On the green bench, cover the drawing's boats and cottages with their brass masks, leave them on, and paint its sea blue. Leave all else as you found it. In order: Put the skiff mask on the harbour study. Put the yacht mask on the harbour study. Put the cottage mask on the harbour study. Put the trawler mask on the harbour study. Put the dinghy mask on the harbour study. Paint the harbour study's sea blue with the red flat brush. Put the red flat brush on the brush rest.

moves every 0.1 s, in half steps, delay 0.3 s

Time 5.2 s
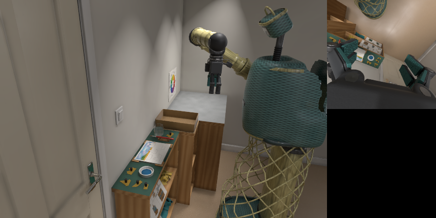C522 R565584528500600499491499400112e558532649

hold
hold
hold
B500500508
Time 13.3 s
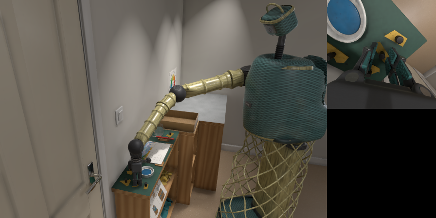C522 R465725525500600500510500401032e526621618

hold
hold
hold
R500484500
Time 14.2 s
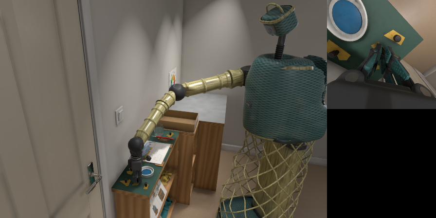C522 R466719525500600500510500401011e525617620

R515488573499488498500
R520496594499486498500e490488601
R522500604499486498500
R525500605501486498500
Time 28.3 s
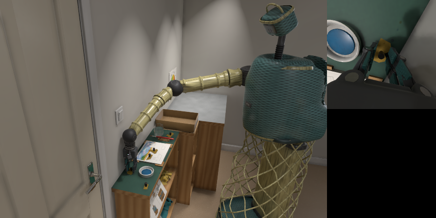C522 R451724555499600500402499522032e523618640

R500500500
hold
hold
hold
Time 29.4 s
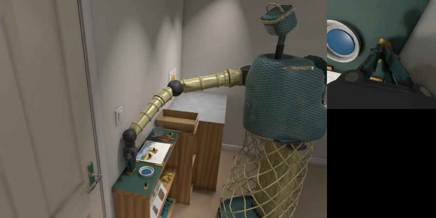C522 R452725555499600500402499522011e523618640

R509450516499498498500
R514468533
R523484556499498498500
R531494576499496498500
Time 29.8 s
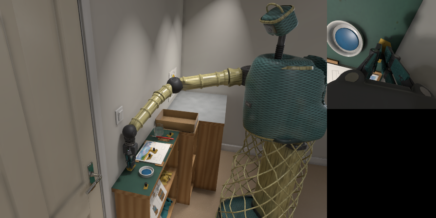C522 R452716556498600500402498521011e522612643

R537498589499496498500
R540500592501496498500
R540500592501496498500
R540500592499496498500
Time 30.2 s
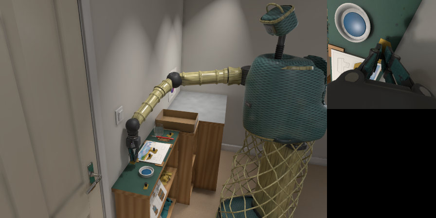C522 R456711567499600500402499519011e522607658

R540500594499496498500
R540500594e532490593
R540498594501496498500e536492592
R540500592e539492589
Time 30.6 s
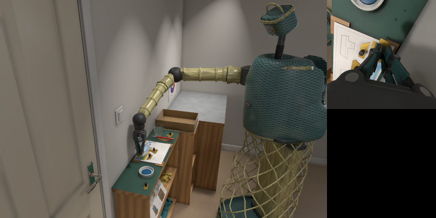C522 R466712590499600500401499516011e527602684

R540500592499496498500
R537500591500496500500
R535502582
R529506564502498499500
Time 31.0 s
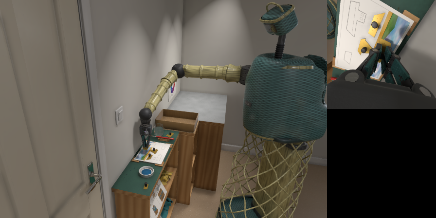C522 R474712611500600500401500513011e535600704

R519520544501496498500
R512534526
R505534511
R501526504
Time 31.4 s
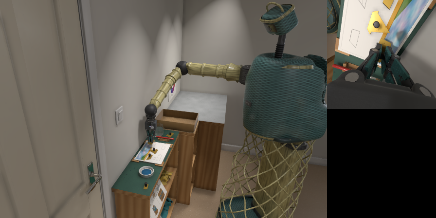C522 R481712626499600500401499511011e541599715

R500514500
hold
hold
hold
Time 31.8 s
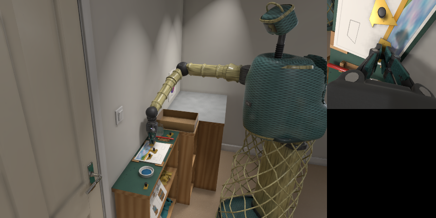C522 R482719630500600500401500510011e542601716

R502504499
R502508501
R502508499
R500504500500498500521
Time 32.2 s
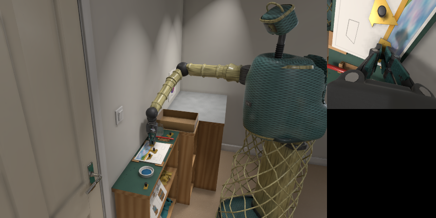C522 R482720630500600500401500510011e542602716

hold
hold
R501500498
hold
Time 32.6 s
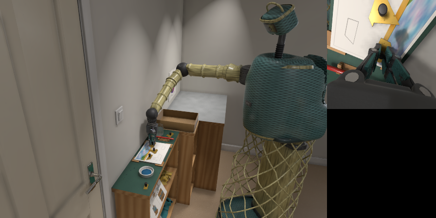C522 R482722631500600500400500509031e542603716

hold
hold
R500486500
R502474501
R509466508501494502500e512488519
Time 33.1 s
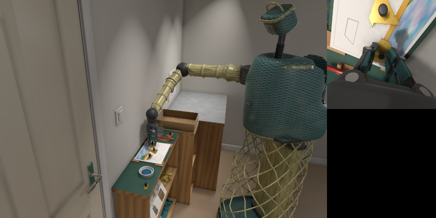C522 R482722630500600500400500509032e542603715

R518466520500486500500e522488533
R532476537500478500500
R544490550500470500500
R551500560499464498500
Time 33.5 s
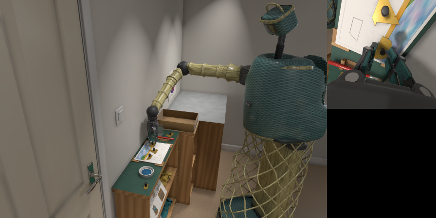C522 R484715633500600500400500504032e545600720

R552498564499464498500
R555500565500464500500
R556500563500464500500
R556498563501464498500
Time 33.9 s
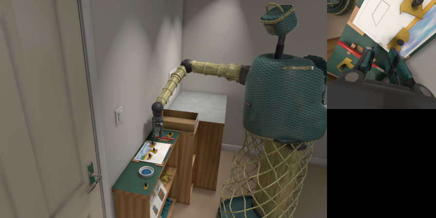C522 R493714644500600500402500482032e552598729

R555500565501464498500e564506554
R554500563500466500500
R554500563500466500500
R547502553499464498500
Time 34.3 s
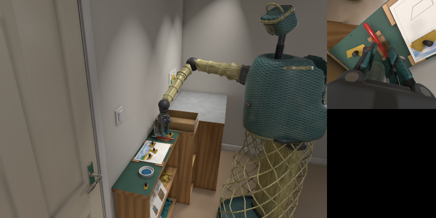C522 R506714660500600500412500453032e568597745

R537506541501464498500
R521512523502464499500
R507516510500468500500
R503512503500480500500
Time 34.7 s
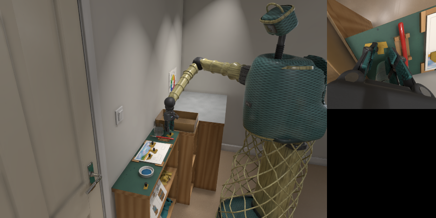C522 R515715671500600499426499433032e579598753

hold
hold
hold
hold
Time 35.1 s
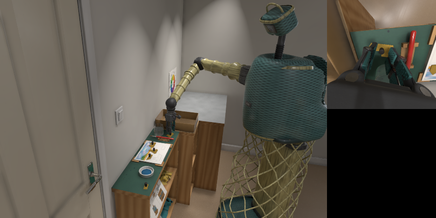C522 R517717674500600500440500420032e582598755

hold
R498498499
hold
hold
hold
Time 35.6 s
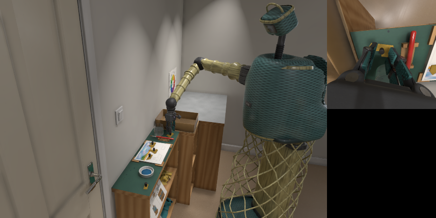C522 R517717674500600500440500420032e582598755

R501510498
R501522498
R502530499
R502530499
R502522499
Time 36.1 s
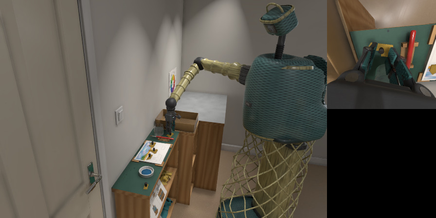C522 R517719673500600500440500420032e581598754

R501512498
hold
hold
R500498500500500500468
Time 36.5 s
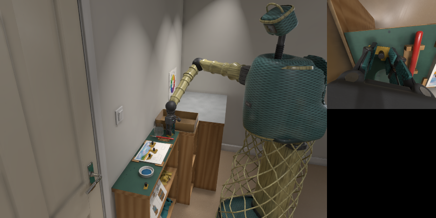C522 R517724673500600500440500420032e579599753

hold
hold
hold
hold
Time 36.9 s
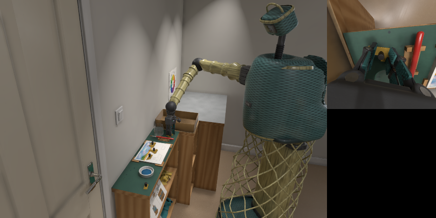C522 R517725673500600500440500420024e578600753

hold
R502486499
R501470498
R501452496
R499442490
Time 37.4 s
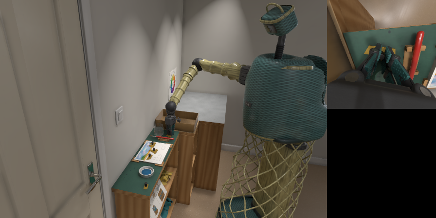C522 R517725673500600500440500420011e578600753

R495452475502498499500e497494497
R487470456502496499500
R479486429500494500500
R475496409499494498500
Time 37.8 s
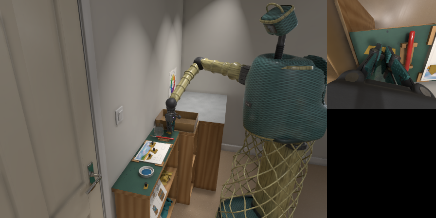C522 R517715673499600500440499420011e582597755

R472500400500492500500
R471498396500492500500e420500434
R471498396500494500500e423502429
R473498395500494500500e426500426
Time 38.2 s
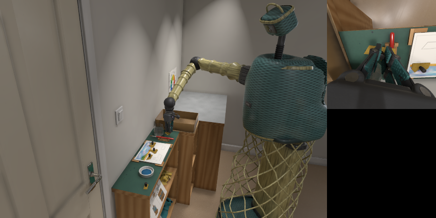C522 R513712658500600500443500418011e571596747

R471498396499494502500e430500425
R472500398499494502500e435502421
R472498398500494500500
R471498396500494500500
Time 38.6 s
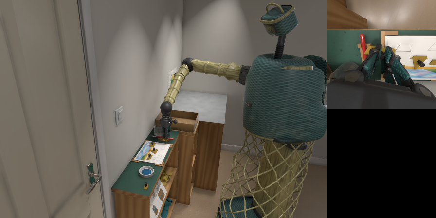C522 R507712636501600501447501415011e553596731

R471498396498492501500
R472498398499492502500
R475498407499494502500
R478504419500494500500
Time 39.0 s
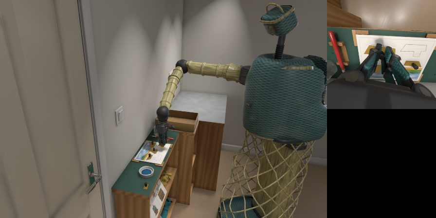C522 R500712610501600501452501412011e536596706

R485518442e481528451
R492532465498498501500
R496536487499498502500
R502532499
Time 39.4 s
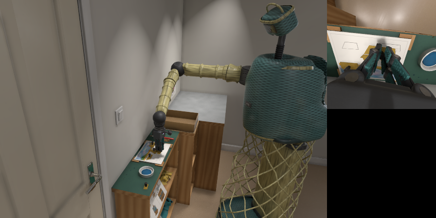C522 R496712592500600500456501410011e530597693

R501516502
hold
hold
hold
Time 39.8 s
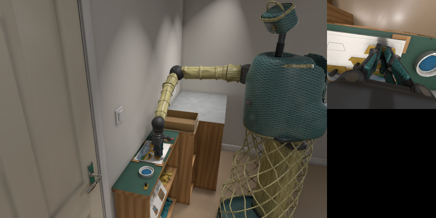C522 R495719588500600500457500410011e528603687

hold
hold
hold
R502500501
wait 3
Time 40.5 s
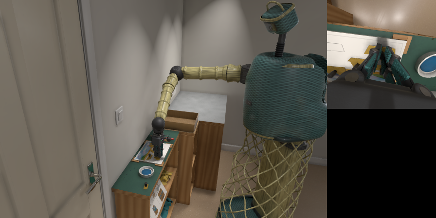C522 R494720588500600500457500410011e528603688

R498504501e502510506
R496508501
R498508501
R498502501500500500521
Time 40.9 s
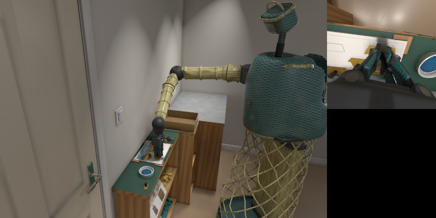C522 R495720588500600500457500410011e528603688

R502502499
hold
hold
hold
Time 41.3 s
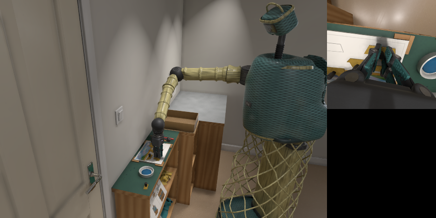C522 R494722588500600500457500410021e528605688

hold
R502488499
R501476498
R497468488500496500500
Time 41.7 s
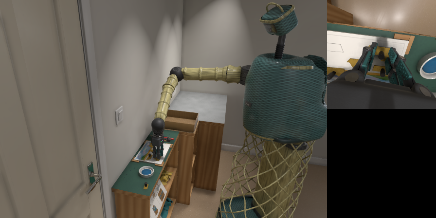C522 R494722588500600500457500410032e528605688

R495466476500490500500
R491476457500480500500
R486490437500472500500
R480498418500468500500
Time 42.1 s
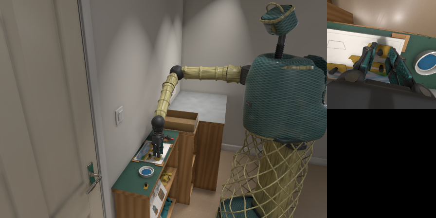C522 R494715586500600500460500408032e528602687

R477498407500468500500
R477498400500468500500e482516410
R477498402500468500500e486520410
R478500404500468500500
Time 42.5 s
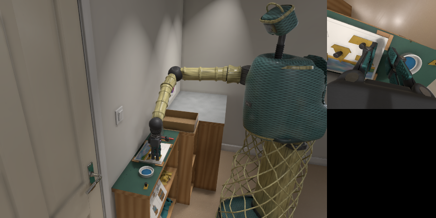C522 R489714569500600500483500402032e524602672

R476500405499470502500
R478502404499470502500
R478500404501468502500
R476498405500468500500
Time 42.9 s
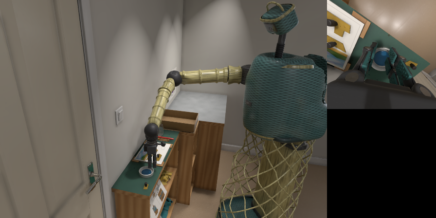C522 R485714548500600500506500400032e521606651

R478498411498468501500
R483502428499468502500
R488506447499468502500
R491512471499468502500
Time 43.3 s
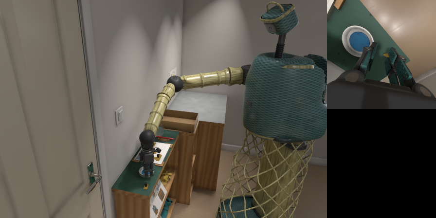C522 R480714529501600500528500404032e522609635

R497516488501472502500
R499512498500484500500
R499504498500494500500
R500500500
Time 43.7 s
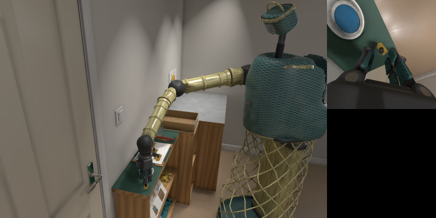C522 R478717520500600500552500415032e524613621

hold
hold
hold
R500510500
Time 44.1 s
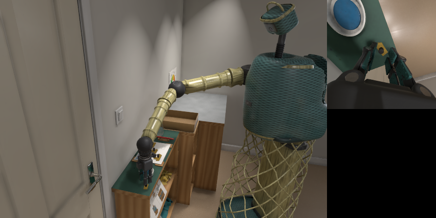C522 R478717519500600500554500416032e524614621

R500520500
R500530500
R500530500
R500524500
R500512500
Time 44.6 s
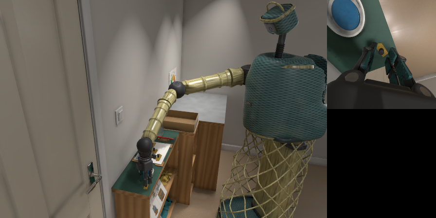C522 R478719519500600501554500416032e525615620

hold
hold
R501500502500500500467
hold
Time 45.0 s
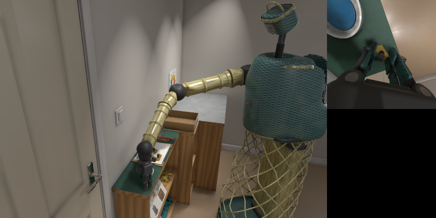C522 R478725519500600500554500416032e525618619

R500500500
hold
hold
hold
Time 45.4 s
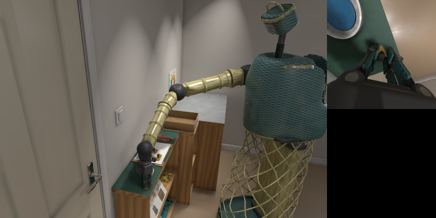C522 R478725520500600500554500416011e525619619

hold
hold
R500488500
R500472500
R501454502
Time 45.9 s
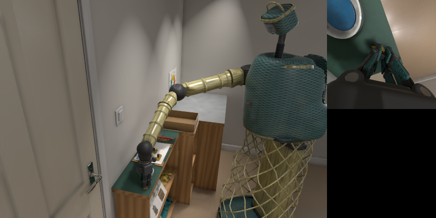C522 R478725519500600500554500416011e525619619

R504444505
R505450517
R510468535500502500500
R514486561500504500500
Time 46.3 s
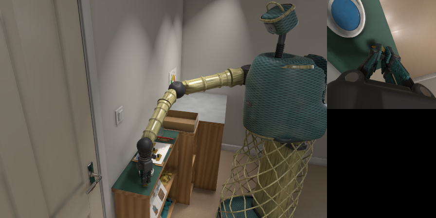C522 R478716520500600500554500416011e524613622

R520496582499504498500
R523500593499504498500
R525498597499504498500
R527500598501504498500
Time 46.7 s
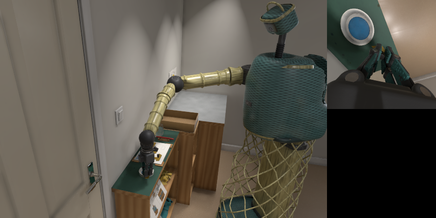C522 R480712530499600500553501415011e522608631

R527500598501504498500
R525500599
R523500600500504500500e514488596
R525500599502504499500e520494594
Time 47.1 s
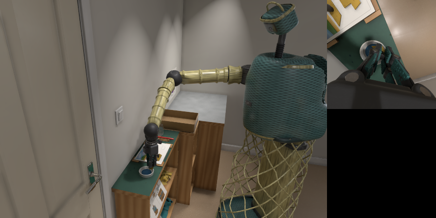C522 R486712551500600500550500413011e521604652

R525500599501504498500
R525500599
R529506598501504498500
R525498597500504500500
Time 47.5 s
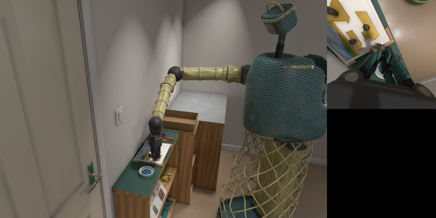C522 R491711573499600500548500412011e524601674

R525498597500504500500
R527498598502504499500e540494586
R526500595502504499500e544500585
R523502585501504498500
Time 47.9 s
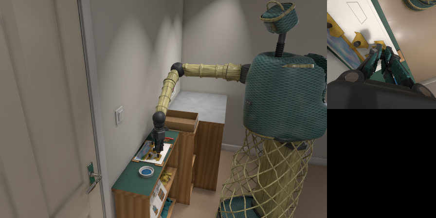C522 R496712595499600500545500411011e530598694

R517504572499504498500
R512520549
R508534527
R503536512
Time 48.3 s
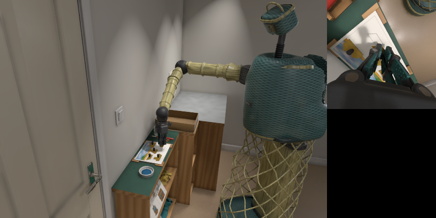C522 R501712617500600499542500409011e541597715

R501528502
R502514499
hold
hold
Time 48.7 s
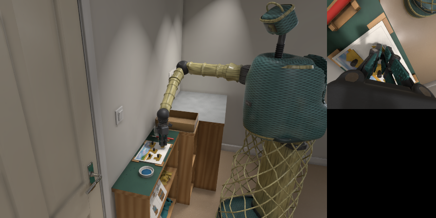C522 R502719620500600500542500409011e542599716

hold
R499500498
hold
hold
hold
